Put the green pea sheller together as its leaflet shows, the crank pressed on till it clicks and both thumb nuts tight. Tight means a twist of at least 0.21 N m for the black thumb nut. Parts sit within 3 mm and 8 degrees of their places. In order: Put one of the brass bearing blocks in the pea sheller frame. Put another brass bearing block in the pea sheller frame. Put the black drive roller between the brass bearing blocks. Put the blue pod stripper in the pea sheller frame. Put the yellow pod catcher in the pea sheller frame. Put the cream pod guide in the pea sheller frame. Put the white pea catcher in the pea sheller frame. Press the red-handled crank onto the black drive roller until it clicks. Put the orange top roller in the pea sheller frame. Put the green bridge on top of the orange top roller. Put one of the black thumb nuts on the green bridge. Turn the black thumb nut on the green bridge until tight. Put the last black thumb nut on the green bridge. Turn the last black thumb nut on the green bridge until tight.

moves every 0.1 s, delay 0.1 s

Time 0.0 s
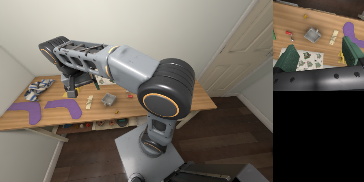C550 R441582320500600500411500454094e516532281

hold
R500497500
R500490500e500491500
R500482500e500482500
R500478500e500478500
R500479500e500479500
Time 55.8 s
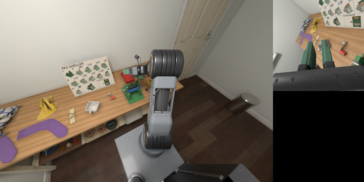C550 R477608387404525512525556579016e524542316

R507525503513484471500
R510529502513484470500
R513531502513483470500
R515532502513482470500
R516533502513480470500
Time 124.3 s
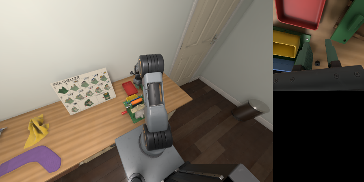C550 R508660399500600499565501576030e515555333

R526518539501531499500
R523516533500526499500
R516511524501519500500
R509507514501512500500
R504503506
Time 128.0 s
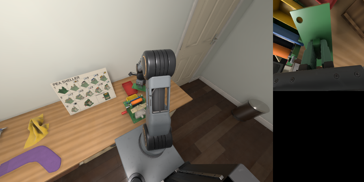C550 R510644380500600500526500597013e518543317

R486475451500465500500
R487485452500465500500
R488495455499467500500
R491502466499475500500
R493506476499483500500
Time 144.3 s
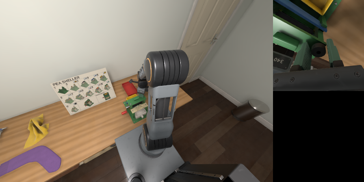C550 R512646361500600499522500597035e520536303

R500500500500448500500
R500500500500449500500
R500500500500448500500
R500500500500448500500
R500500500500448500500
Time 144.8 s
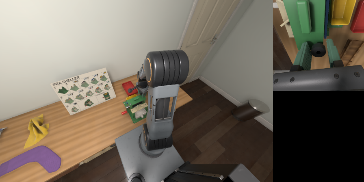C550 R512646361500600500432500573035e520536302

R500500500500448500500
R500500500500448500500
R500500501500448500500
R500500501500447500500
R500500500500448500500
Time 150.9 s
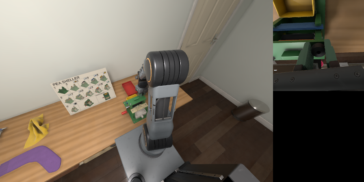C550 R512646362500600500586500550027e520536303

hold
hold
hold
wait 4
R500498500500500500510
R500498500500500500508
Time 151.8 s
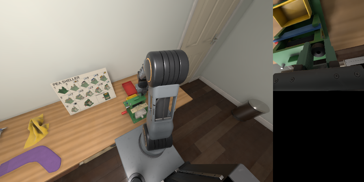C550 R512646362500600500594500535027e520536303

hold
hold
R500501500500488500500
R500501500500467500500
R500500499500453500500
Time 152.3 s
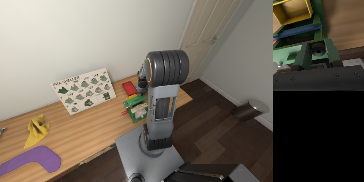C550 R512645362500600500588500547035e520536302

R500500499500449500500
R500500500500448500500
R500500500499448500500
R500500500499448500500
R500500500500448500500
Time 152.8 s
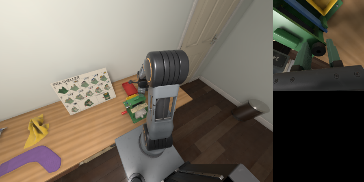C550 R512645361500600499513501599035e520536302

R500500500500448500500
R500500500500448500500
R500500501500448500500
R500500500500448500500
R500500500500448500500
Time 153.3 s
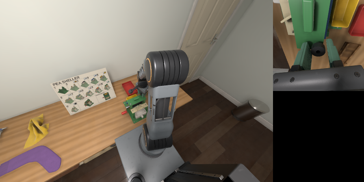C550 R512645362501600500425501566035e520536302

R501500500500448500500
R501500500500448500500
R500500500500448500500
R500500500500448500500
R500500500499448500500
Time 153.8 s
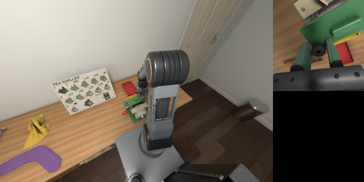C550 R512645362500600500403500475035e520536302

R500500500499448500500
R500500500500448500500
R500499500500448500500
R500499500500448500500
R500500500500449500500
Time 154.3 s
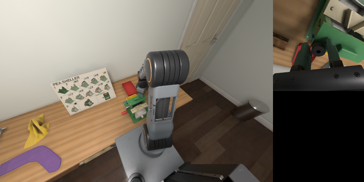C550 R512645362500600500466500406035e520536302

R500500500500448500500
R500500500500448500500
R500500500500448500500
R500500500500448500500
R500500500500448500500
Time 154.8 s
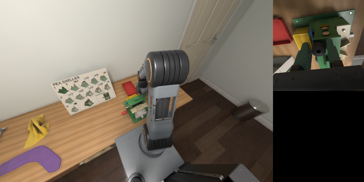C550 R512645361500600500558500419035e520536302

R500500500500448500500
R500500500500448500500
R500500500500459500500
R500500500500480500500
hold
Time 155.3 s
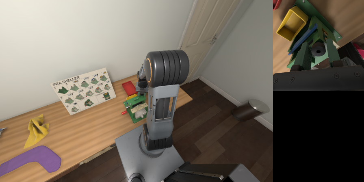C550 R512645362500600500599500489035e520536302

hold
R500500500500501500465
hold
hold
hold
hold
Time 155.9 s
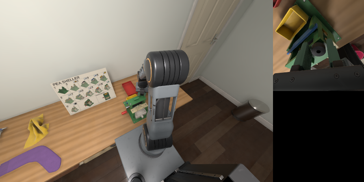C550 R512645361500600500600500490032e520536302

hold
R500500500500511500500
R500500500500532500500
R500500500500547500500
R500500500500551500500
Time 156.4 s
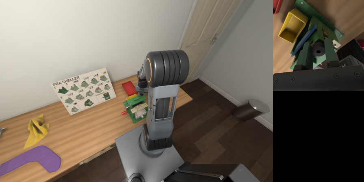C550 R512645361500600500595500469027e520536302

R500500500500552500500
R500500500500552500500
R500500500500552500500
R500500500500551500500
R500500500500552500500
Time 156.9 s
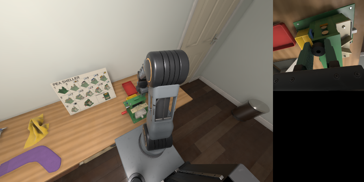C550 R512645361500600500528499404027e520536302

R500500500500552500500
R500500500500552500500
R500500500500552500500
R500499500500553500500
R500499500500552500500
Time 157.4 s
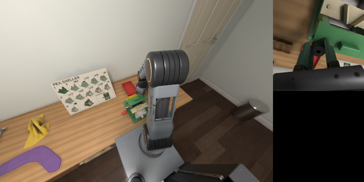C550 R512645361500600500437500423027e520536302

R500499500500552500500
R500499500500552500500
R500499500500552499500
R500499500500552499500
R500499500500552500500
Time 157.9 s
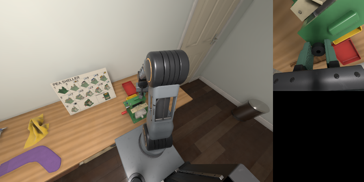C550 R512645361500600500400500508027e520536302

R500499500500552500500
R500499500500552499500
R500499500500552499500
R500499500500552500500
R500499500500553500500
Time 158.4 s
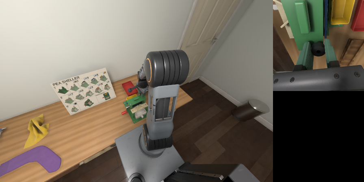C550 R512646361500600500450500587027e520536302

R500499500500552500500
R500499500500552500500
R500499500500553500500
R500499500500552500500
R500499500500552500500
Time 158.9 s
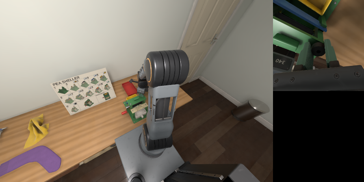C550 R512646361500600500544500590027e520536302

R500499500500553500500
R500499500500541500500
R500499500500519500500
hold
hold
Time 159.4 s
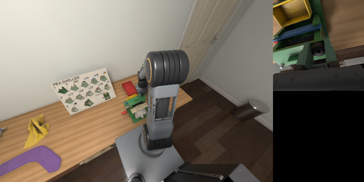C550 R512646361500600500594500535027e520536302

R500499500500500500510
R500499500500500500508
hold
hold
R500500500500496500500
R500500500500479500500
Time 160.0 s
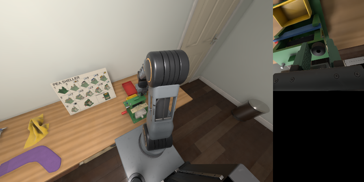C550 R512645362500600500594500535037e520536302

R500500500499459500500
R500500500499450500500
R500500500500448500500
R500500500500448500500
R500500500500448500500
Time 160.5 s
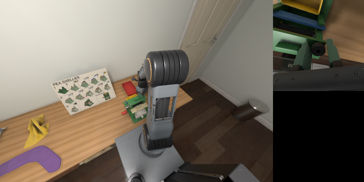C550 R512645362500600499549500587035e520536302

R500500500500448500500
R500500500500448500500
R500500500500448500500
R500500500500447500500
R500500500500448500500
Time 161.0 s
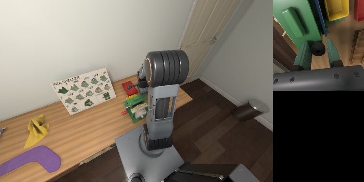C550 R512645362501600500456500590035e520536302

R500500500499449500500
R500500500499448500500
R500500500500447500500
R501500500500448500500
R500499500500448500500
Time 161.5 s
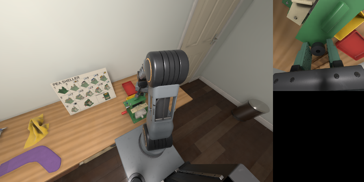C550 R512645362501600500401501514035e520536302

R500500500500448500500
R500500500500449500500
R500500500500448500500
R500500500500448500500
R500500500500448500500
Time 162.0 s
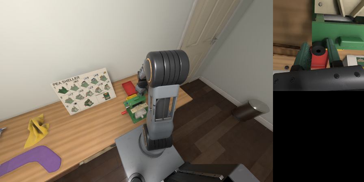C550 R512645362500600500432500426035e520536302

R500500500500449500500
R500500500500448500500
R500500500500448500500
R500500500500448500500
R500500500500448500500
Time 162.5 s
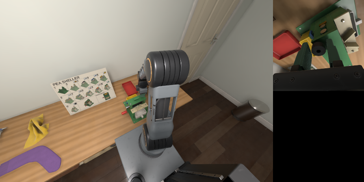C550 R512645362500600500523500403035e520536302

R500500500500448500500
R500500500500448500500
R500500500500448500500
R500500500500451500500
R500499500500469500500
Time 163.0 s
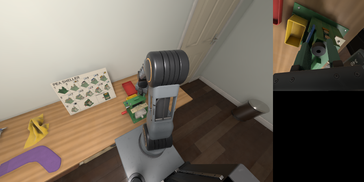C550 R512645362500600499593500464035e520536302

hold
R500500500
R500500500500500500465
hold
R500500500
hold
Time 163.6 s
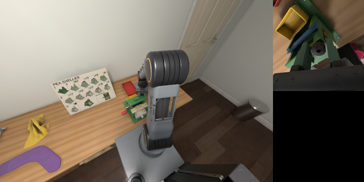C550 R512645361500600499600500491035e520536302

hold
hold
R500500500500504500500
R500500500500522500500
R500500500500541500500
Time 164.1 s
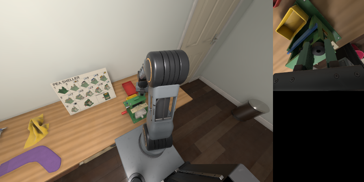C550 R512645361500600499599500489027e520536302

R500500500500550500500
R500500500500552500500
R500500500500552500500
R500500500500552500500
R500500500500552500500
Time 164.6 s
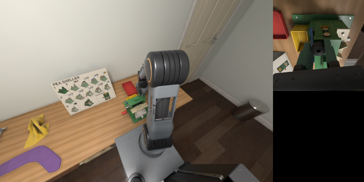C550 R512645361500600500555500416027e520536302

R500500500500552500500
R500500500500552500500
R500500500500552500500
R500500500500552500500
R500500500500552500500
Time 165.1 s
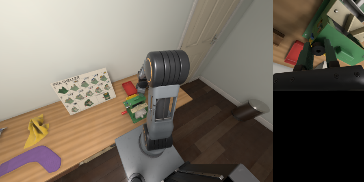C550 R512645361500600500462500407027e520536302

R500500500500552500500
R500500500500552500500
R500500500500552500500
R500500500500552500500
R500500500500552500500
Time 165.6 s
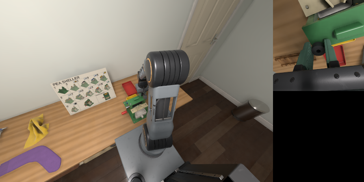C550 R512645361500600500402500479027e520536302

R500500500500552500500
R500500500500553500500
R500500500500552500500
R500500500500552500500
R500500500500551500500
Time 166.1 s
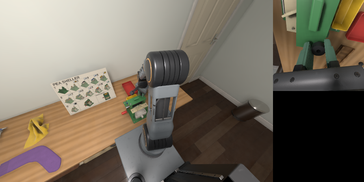C550 R512645361501600500428500570027e520536302

R500500500500552500500
R500499500500552500500
R500499500500552500500
R500499500500552500500
R500499500500553500500
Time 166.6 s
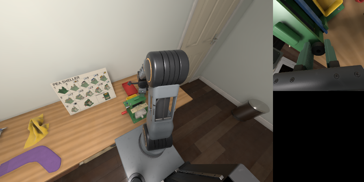C550 R512645361501600500516500599027e520536302

R500499500500553500500
R500499500500552500500
R500499500500548500500
R500499500500531500500
R500499500500511500500
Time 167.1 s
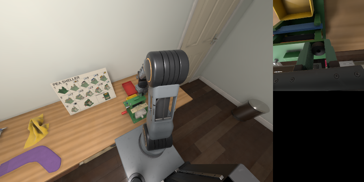C550 R512645361500600499590500544027e520536302

R500499500500502500500
hold
hold
R500499500500500500510
R500499500500500500508
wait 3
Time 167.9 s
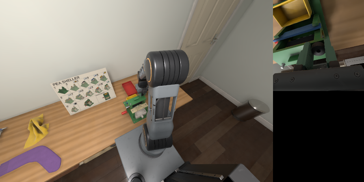C550 R512645361500600499594500535030e520536302

hold
R500500500500496500500
R500500500500478500500
R500500500500458500500
R500500500500449500500
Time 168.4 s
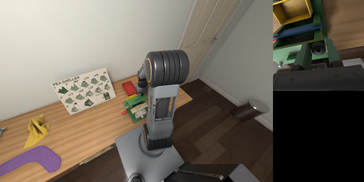C550 R512645362500600499588500547035e520536302

R500500500500447500500
R500500500500446500500
R500500500500447500500
R500500500500447500500
R500500500500447500500
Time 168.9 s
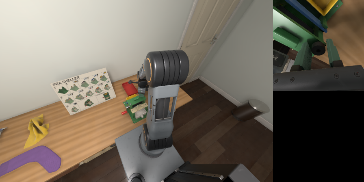C550 R512645362501600500511500599035e520536302

R500500500500447500500
R500500500499447500500
R500500500499447500500
R500500500500447500500
R500500500500447500500
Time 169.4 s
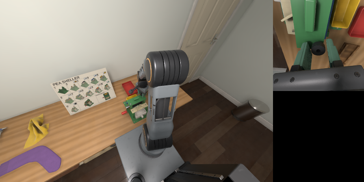C550 R512645362501600499423501563035e520536302

R500500500500447500500
R500500500500447500500
R500500500500447500500
R500500500500447500500
R500500500500446500500
